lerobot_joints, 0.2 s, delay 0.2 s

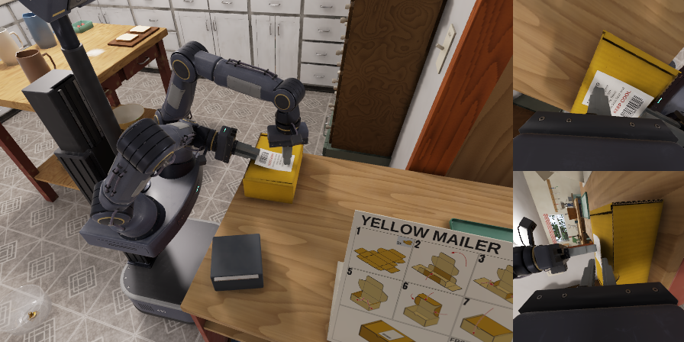R joints -17 41 51 126 62 -91 34, 430 35 102, 96 2 -27, -27 1 -96, 12. L joints -44 45 -34 62 5 84 -54, 530 35 93, 0 0 -100, -95 -32 0, 0. Torso joints 374. Base. Camera 623 -637 710, -20 69 -70, 97 23 -5
{"right_j1.pos": -17.2, "right_j2.pos": 41.0, "right_j3.pos": 50.6, "right_j4.pos": 126.1, "right_j5.pos": 61.8, "right_j6.pos": -91.2, "right_j7.pos": 34.3, "right_grip.pos": 11, "left_j1.pos": -44.4, "left_j2.pos": 45.2, "left_j3.pos": -34.2, "left_j4.pos": 62.0, "left_j5.pos": 4.6, "left_j6.pos": 84.5, "left_j7.pos": -54.4, "left_grip.pos": 0, "t1.pos": 373.7, "forward.pos": 0.0, "left.pos": 0.0, "turn_left.pos": 0.0}

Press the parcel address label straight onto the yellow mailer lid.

{"right_j1.pos": -10.7, "right_j2.pos": 29.5, "right_j3.pos": 59.5, "right_j4.pos": 129.9, "right_j5.pos": 74.8, "right_j6.pos": -84.4, "right_j7.pos": 29.6, "right_grip.pos": 11, "left_j1.pos": -44.5, "left_j2.pos": 45.2, "left_j3.pos": -34.2, "left_j4.pos": 62.5, "left_j5.pos": 4.6, "left_j6.pos": 84.3, "left_j7.pos": -54.3, "left_grip.pos": 0, "t1.pos": 373.3, "forward.pos": 0.0, "left.pos": -0.1, "turn_left.pos": 0.0}
